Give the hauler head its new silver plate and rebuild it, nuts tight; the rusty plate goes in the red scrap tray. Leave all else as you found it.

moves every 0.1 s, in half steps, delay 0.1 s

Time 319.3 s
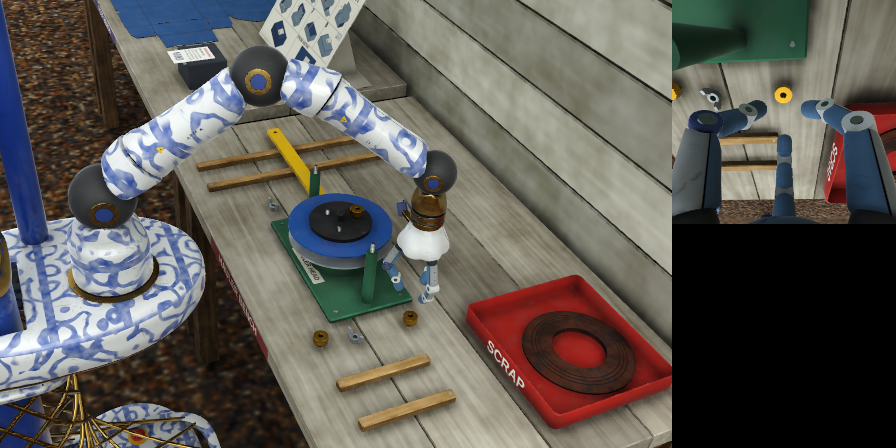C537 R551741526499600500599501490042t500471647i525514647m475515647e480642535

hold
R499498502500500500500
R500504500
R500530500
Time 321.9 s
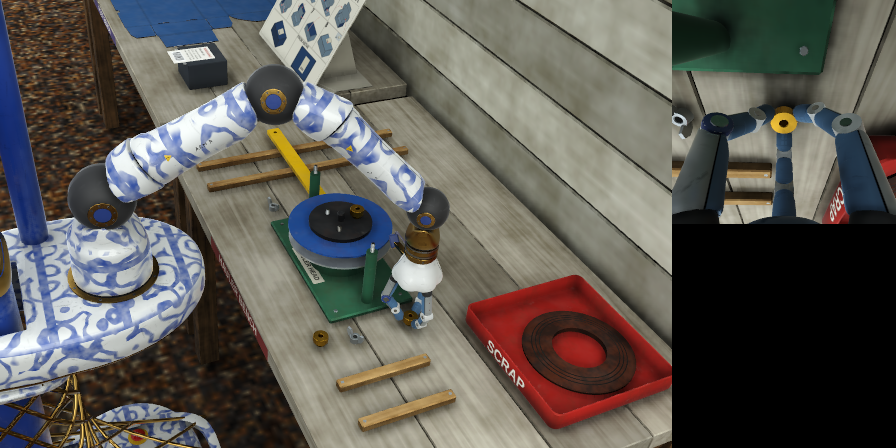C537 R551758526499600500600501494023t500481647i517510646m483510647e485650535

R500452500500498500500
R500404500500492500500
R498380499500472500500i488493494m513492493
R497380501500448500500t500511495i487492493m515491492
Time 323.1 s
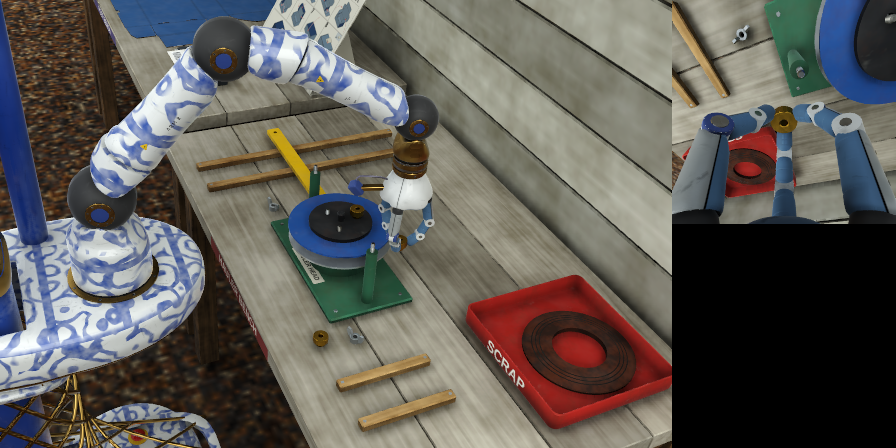C537 R541719535500600500530500595022t500481646i517509646m484510647e465627528

R445500554500392500500
R443500554499392502500
R446500553499392502500
R446500553501394503500
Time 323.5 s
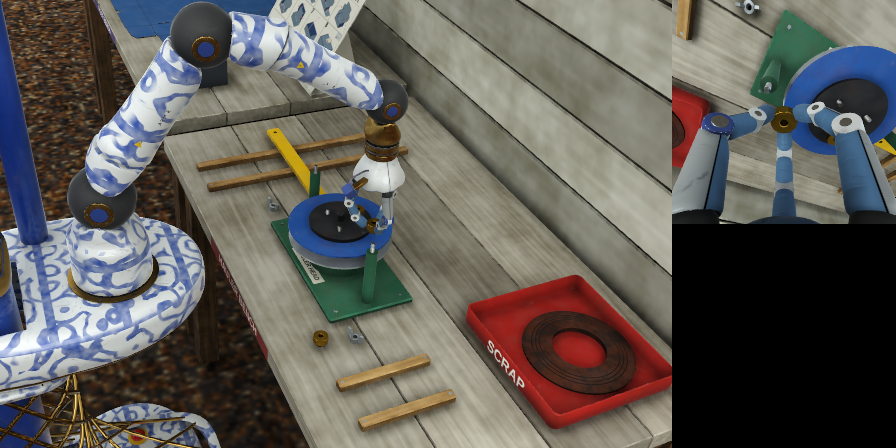C537 R530719547500600499452501588022t500481646i517509646m484510647e458622527

R447504551501394503500
R451510546500396500500
R466524533500408500500e494498504
R480532520500426500500e507504505
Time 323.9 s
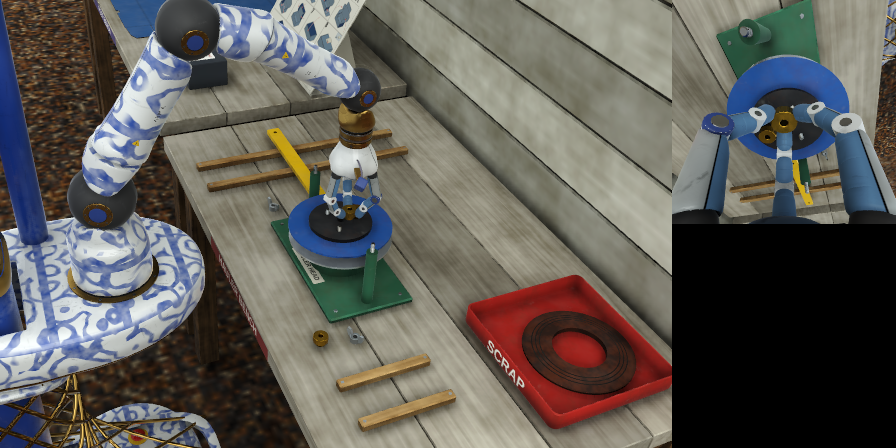C537 R517720558500600499402501521022t500481646i517509646m484510647e453620527

R491524509501458503500
R497508501
R501500498500498500500
R500500500
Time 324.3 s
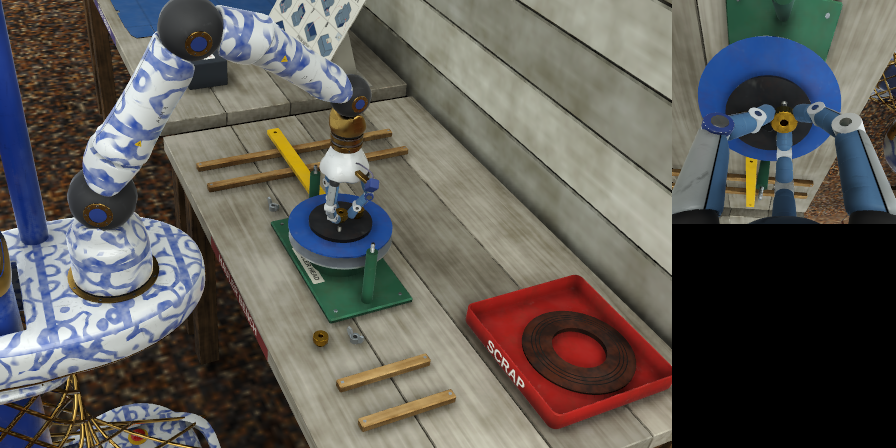C537 R516724560499600500400499494022t500481646i517509646m484510647e454620527

hold
hold
hold
R500510500
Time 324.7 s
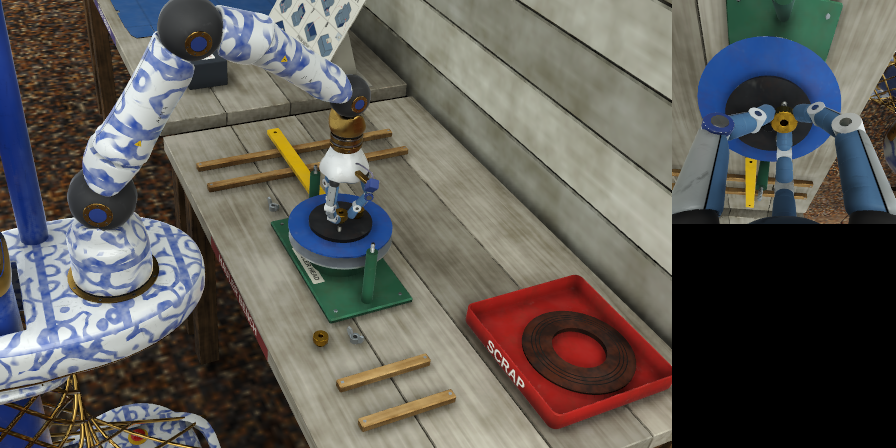C537 R516725560500600499400500494022t500481646i517509646m484510647e454620527

R500520500
R500524500
R500520500
R500510500
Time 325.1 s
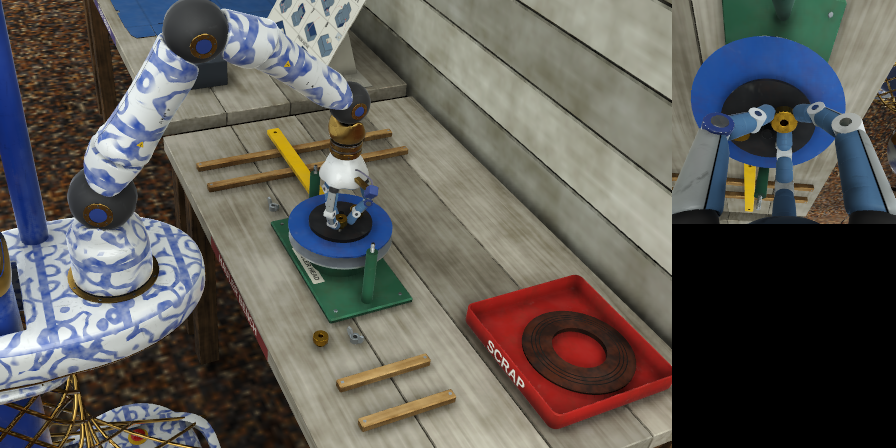C537 R516729560500600499400500494022t500481646i517509646m484510647e456621528

hold
hold
R500500500502550501500
R500502500500600500500i484491491m515489491
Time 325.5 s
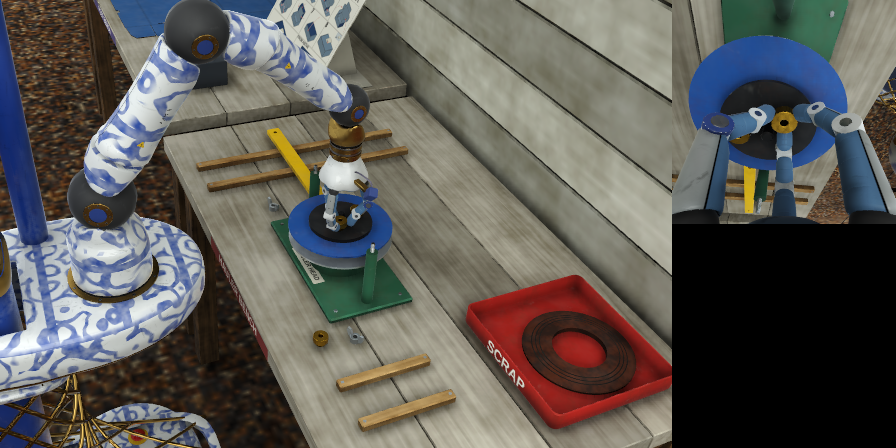C537 R516729560500600500400500498022t500481646i517509646m484510647e456621528

R500502500500620500500
R500500500500620500500
R500500500500620500500
R500500500500622500500
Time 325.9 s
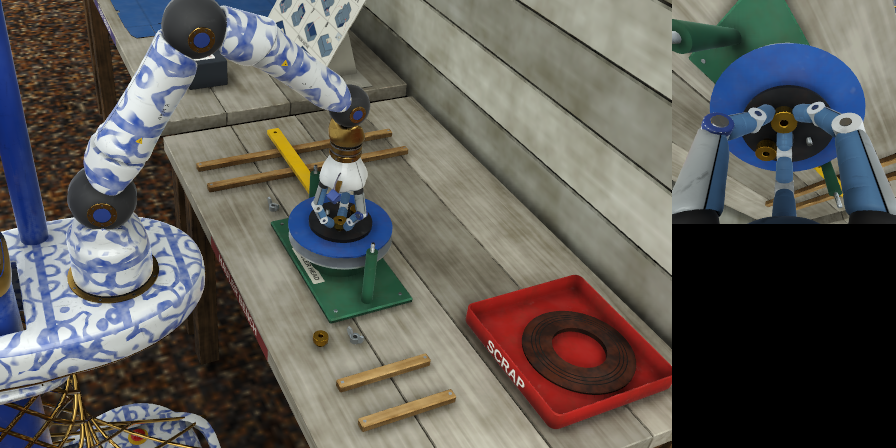C537 R516729560500600500433500574022t500481646i517509646m484510647e455621531

R500500500500622500500
R500500500500620500500
R500500500500620500500
R500500500500622500500
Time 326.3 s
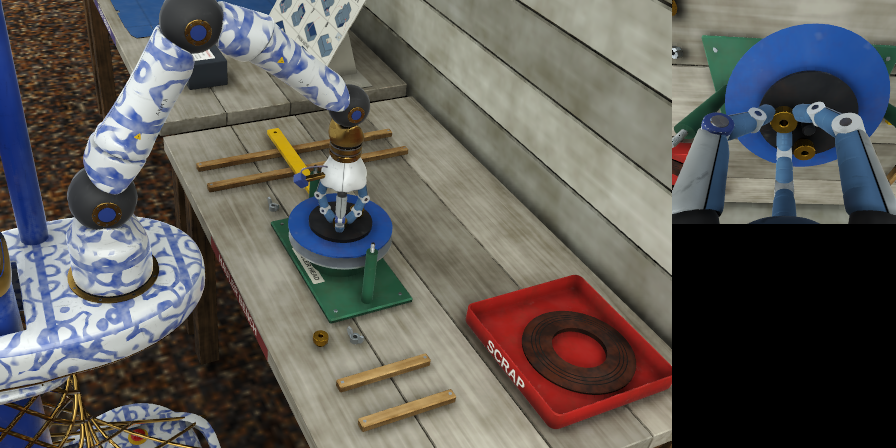C537 R516729560500600500516500599022t500481646i517509646m484510647e453621536

R500500500500620500500
R500500500500622500500
R500500500500620500500
R500500500500622500500
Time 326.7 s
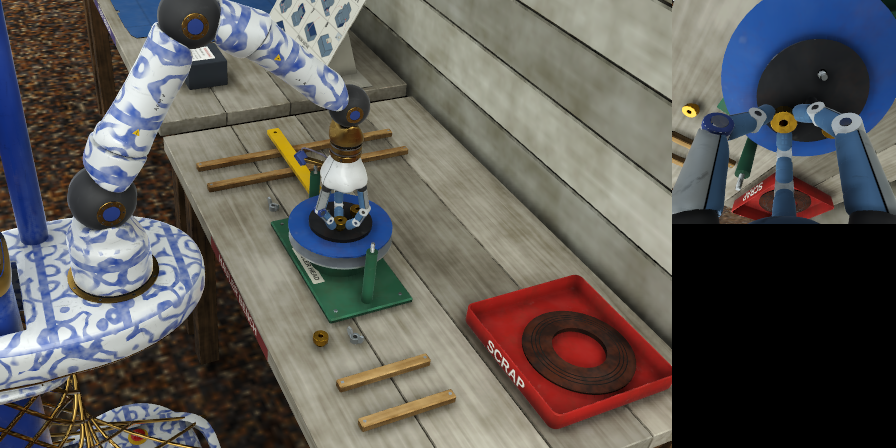C537 R516730560500600500587501550022t500481646i517509646m484510647e452621540

R500500500500620500500e490504528
R500500500501622498500
R500500500501620498500
R500500500500622500500
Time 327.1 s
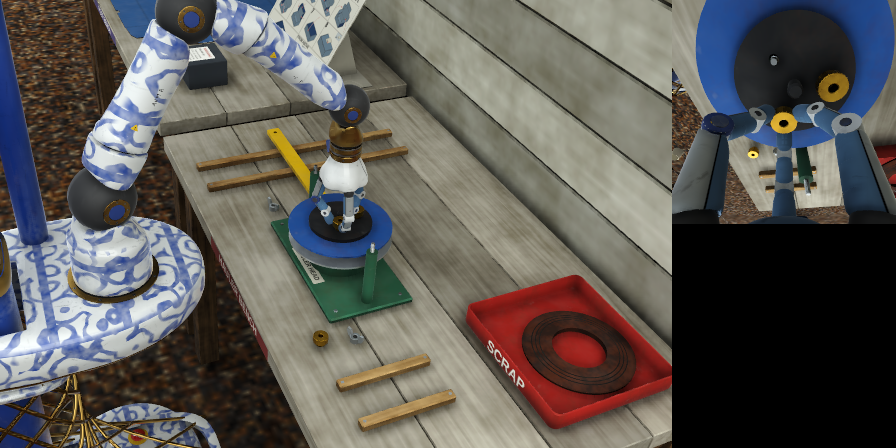C537 R516730560500600500594500465022t500481646i517509646m484510647e450622545

R500500500500622500500
R500500500500622500500
R500500500500620500500
R500500500500620500500
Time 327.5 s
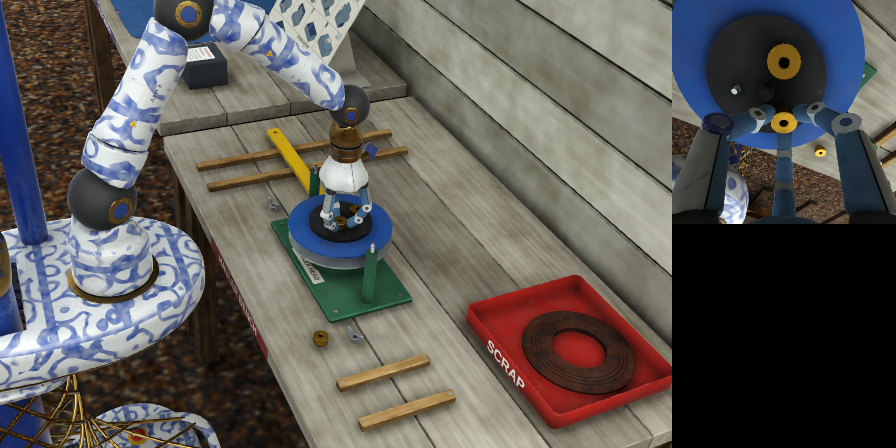C537 R516730560499600500532500405022t500481646i517509646m484510647e448623550

R500500500501622498500
R500500500499620497500
R500500500500620500500m515488491
R500500500500612500500
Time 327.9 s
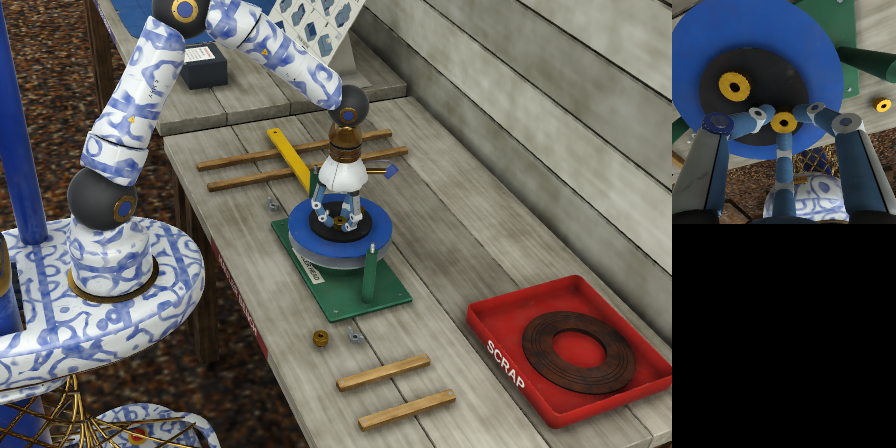C537 R516730560500600500447500415022t500481646i517509646m484510647e446625556

R500500500500572500500
R500500500500528500500
hold
hold
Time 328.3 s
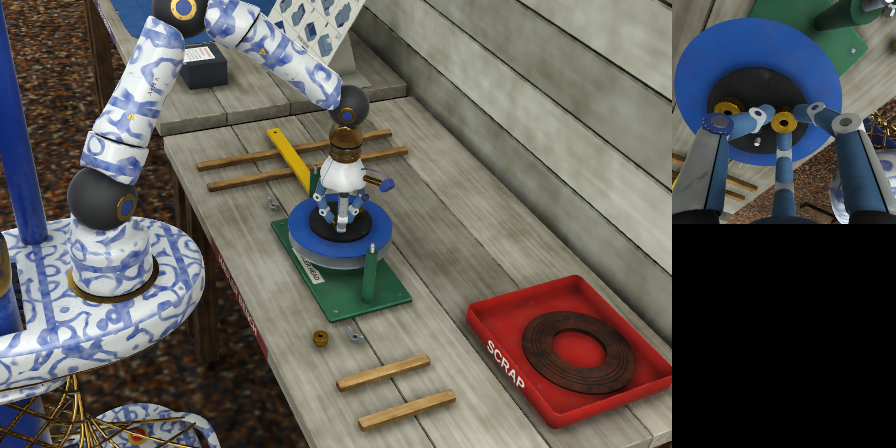C537 R516730560500600500416500446022t500481646i517509646m484509647e445627560

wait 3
R500502500
hold
hold
Rt500510496i488493494m511491494
R500502500500498500500t500503498i496497498m504497498
R500502500500496500500t500499500i501500500m499500500
R502500501500488500500t500499500i501501500m499501500
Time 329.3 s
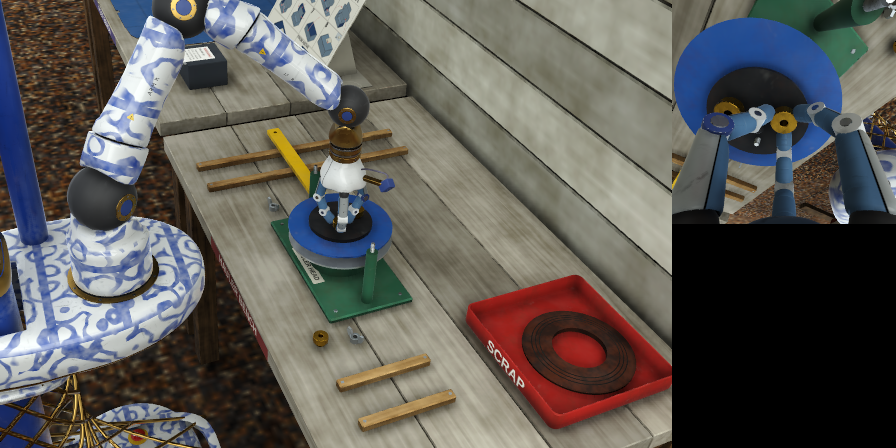C537 R516730560500600500417500445023t500480647i517509646m483510647e445627560

R502496501500450500500t500498500i501501500m499501500
R500490500498406499500t500498500i502501500m498501500
R498492499500384500500t500497500i503501500m498501500
R500496500500380500500i502501500
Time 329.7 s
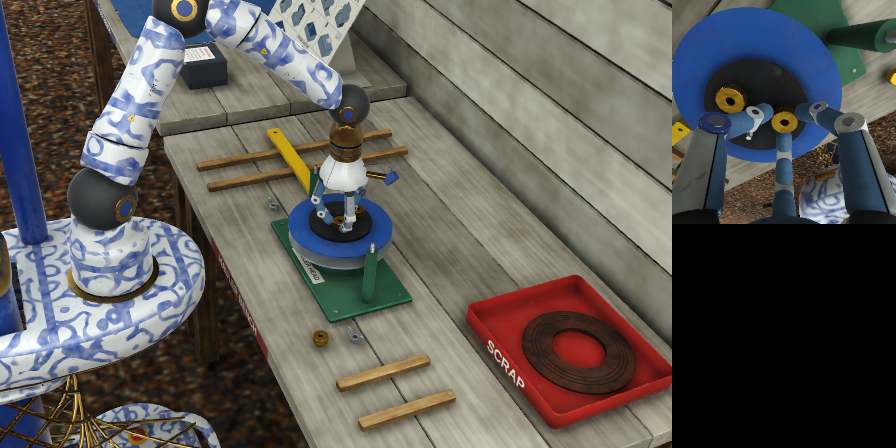C537 R516729560500600500441500419028t500478647i519511646m481511647e446625557

R501498498500380500500m498501500
R500498500500380500500e507494479
R500500500500380500500
R500500500500380500500
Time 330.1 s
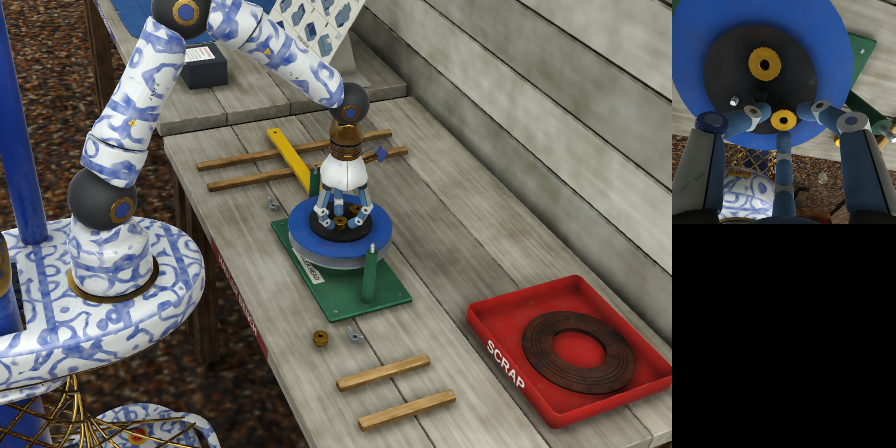C537 R516728560500600500536500407032t500476647i521512646m479512647e448623550

R501500498499380502500
R500500500500380500500
R500500500500380500500
R498500499500380500500
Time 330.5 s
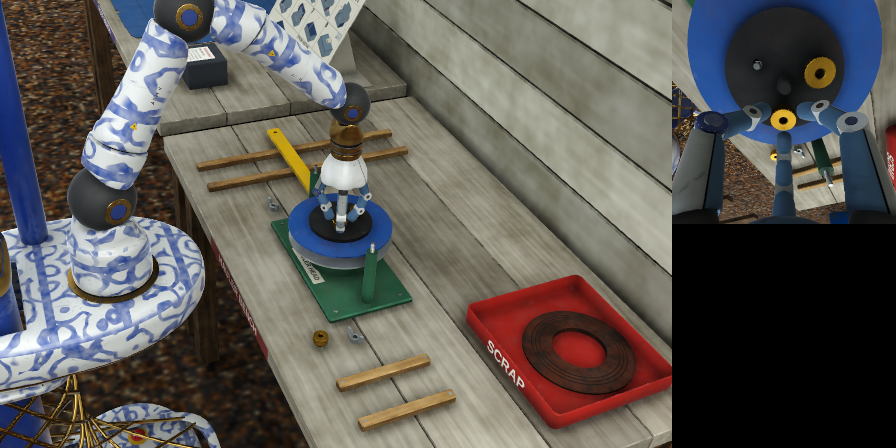C537 R516729560500600500591500458032t500476647i521512646m479512647e449622546

R500500500500380500500
R500500500500380500500
R500498500500380500500
R500498500499378502500
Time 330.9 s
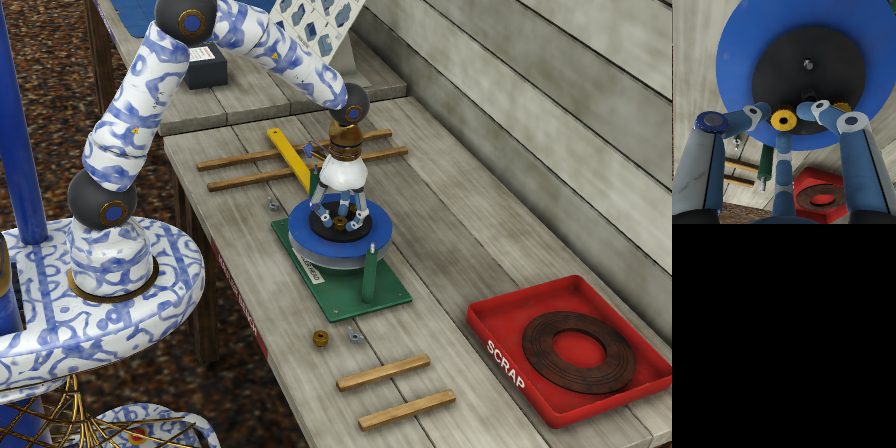C537 R516729560500600500585500553032t500476647i521512646m479512647e451621540

R500500500499378502500
R500500500500380500500
R500500500500380500500
R500500500500380500500
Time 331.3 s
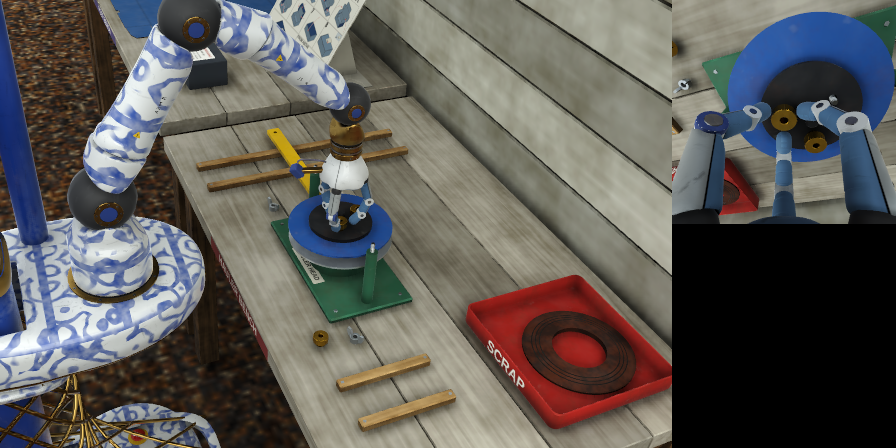C537 R516728560500600500523500597032t500476647i521512646m479512647e452621536

R500500500500380500500
R498500499500380500500
R498500499500380500500
R500500500500380500500
